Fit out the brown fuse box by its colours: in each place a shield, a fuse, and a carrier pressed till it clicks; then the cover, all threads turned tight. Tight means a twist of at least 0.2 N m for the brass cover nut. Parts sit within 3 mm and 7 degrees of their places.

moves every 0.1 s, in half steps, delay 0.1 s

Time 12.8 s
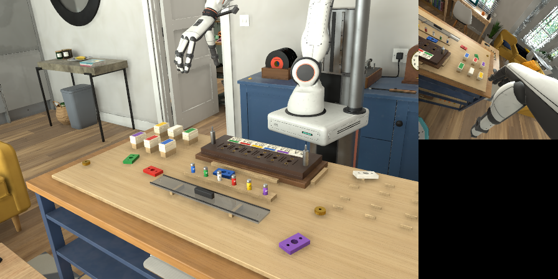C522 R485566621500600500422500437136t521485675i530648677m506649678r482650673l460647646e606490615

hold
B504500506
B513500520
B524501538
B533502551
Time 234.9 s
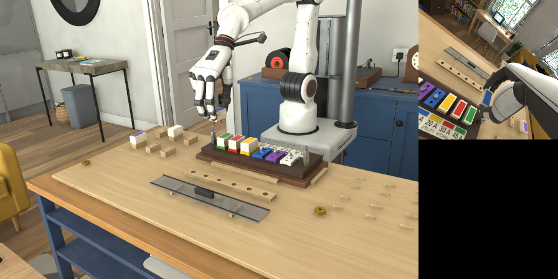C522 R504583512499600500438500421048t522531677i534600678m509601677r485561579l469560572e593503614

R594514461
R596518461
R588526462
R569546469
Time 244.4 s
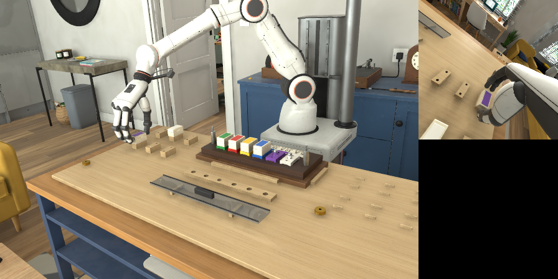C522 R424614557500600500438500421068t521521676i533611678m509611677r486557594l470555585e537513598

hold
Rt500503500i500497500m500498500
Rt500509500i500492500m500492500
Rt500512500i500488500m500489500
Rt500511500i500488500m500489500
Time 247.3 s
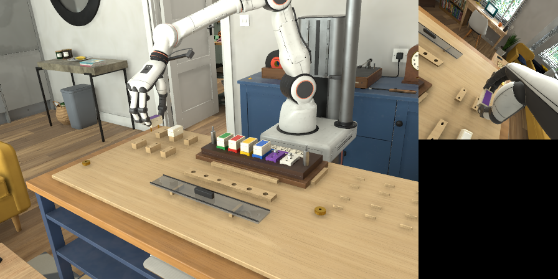C522 R448593544499600500438499422048t521531676i533600678m509601677r486561580l469560572e564503598

R589470454
R590470452
R590468452
R590470452
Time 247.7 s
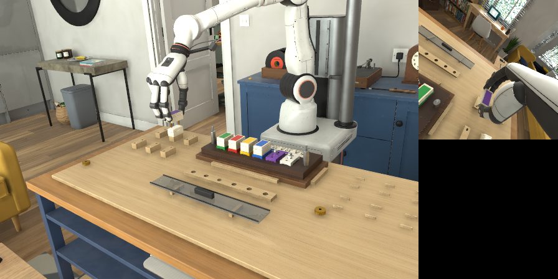C522 R467587534499600500438500421048t521531676i533600678m509601677r486561580l469560572e580501602

R590472452
R590478452
R590486450
R590496450
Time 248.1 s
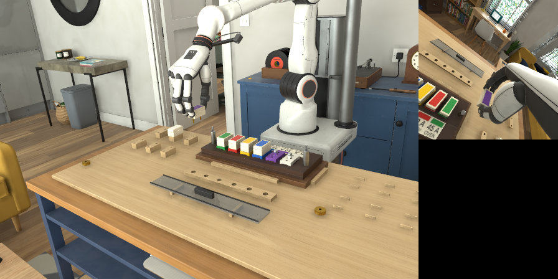C522 R487582523499600500438500421048t521531676i533600678m509601677r486561580l469560572e590502609

R592504452
R592508452
R592510450
R590510450
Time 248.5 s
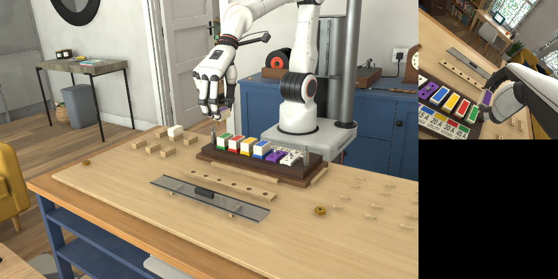C522 R507583512499600500438500421048t521531676i533600678m509601677r486561580l469560572e594504617

R592510450
R592510450
R590516452
R585526456
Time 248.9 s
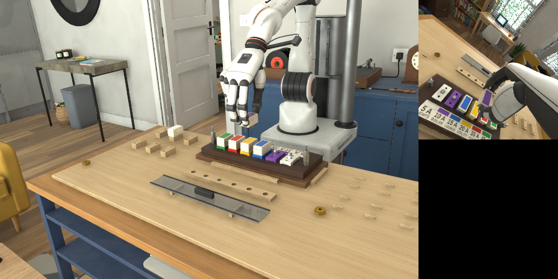C522 R527585501499600500438500421048t521531676i533600678m509601677r486561580l469560572e590504621

R568546463
R546560474
R522556489
R507540497
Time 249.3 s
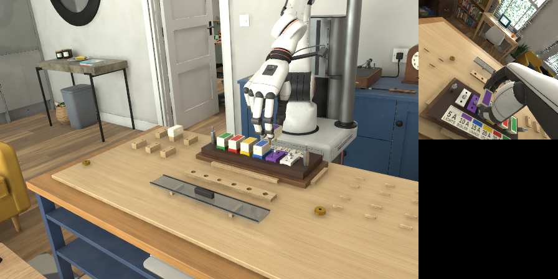C522 R540596494500600501439500421048t521531676i533600678m509601677r486561580l469560572e586503618

R500520502
R500506502500500500500t502530492
hold
hold
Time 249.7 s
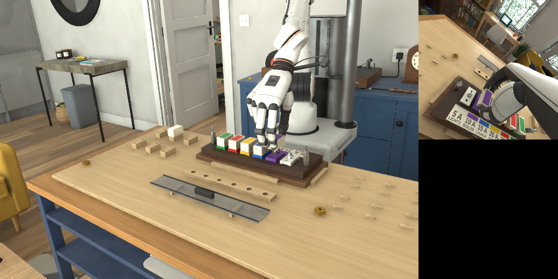C522 R541600494500600500439500421048t521531676i533600678m509601677r486561580l469560572e585503617

R498498502
hold
R498502502
R498510502
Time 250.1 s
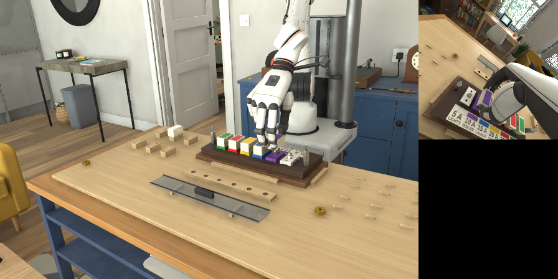C522 R541600494500600500439500421048t521531676i533600678m509601677r486561580l469560572e585503617

R498516502
R498516502
R498510502
R500504502
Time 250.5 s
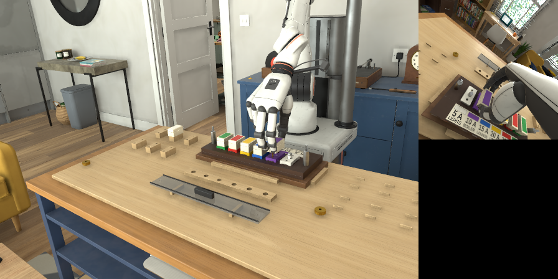C522 R540603494500600500439500421048t521531676i533600678m509601677r486561580l469560572e585502616

hold
hold
R500510502t502535490i498481495m499484495
R500518502t503543486i498477493m499480493
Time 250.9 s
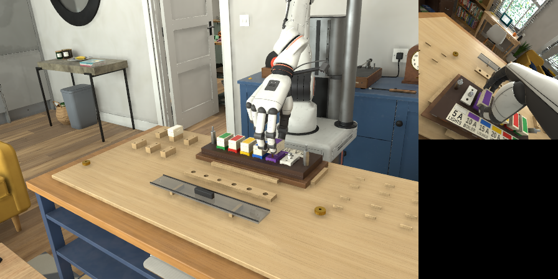C522 R540603494500600500439500421048t521531676i533600678m509601677r486561580l469560572e585502615

R500526502t504545485i498476493
R500528502
R500528502500500500500
R500534502
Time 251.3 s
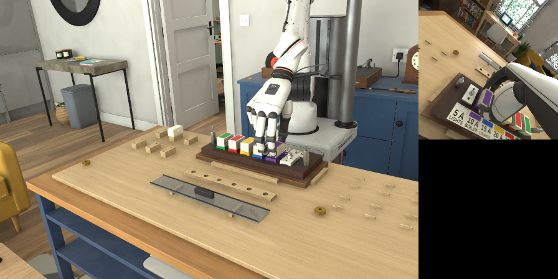C522 R540607494500600500438500421047t521531676i534600678m509600677r486561580l469560572e584502614

R500526500
hold
hold
R500512502t502524495i499489498m500490497
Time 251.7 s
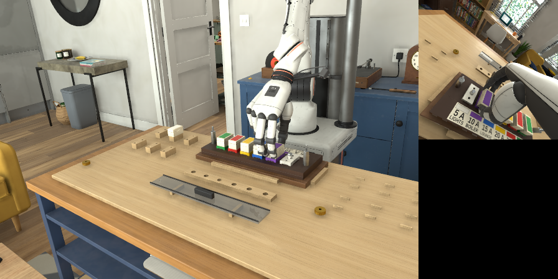C522 R540607494500600500438500421047t521531676i534599678m509600677r486561580l469560572e584502613

R500502502t501500500i500500501m500499500
R500498502t500499500i500501500m500501500
R500498500t500499500i500501500m500501500
R500494500t500499500i500501500m500501500
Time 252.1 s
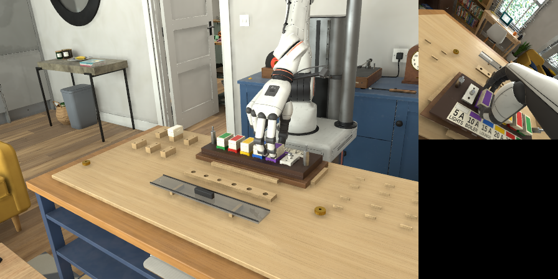C522 R540607494500600500438500421052t521528676i534602678m509602677r486561580l469560572e584502614

R500488502t500498500i500502500m500502500
R500480502t500492500i500509500m500509500r500497504l501498504
R500474500m500509501r500498504l500498504
R500468500t500496500m500506501r500497509l501497508
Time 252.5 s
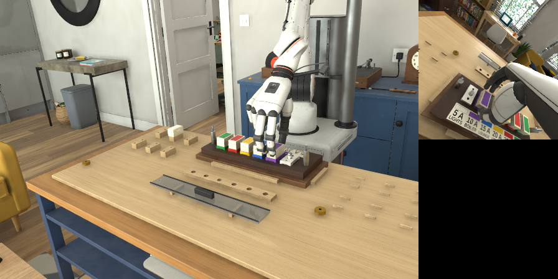C522 R540603494500600500438500421066t521522676i534609678m509610677r486559583l469558575e585503616

R500468502l500499505
R500478502r500500505l500500504
Rr500500503l501500502
Rr500500503l501500502
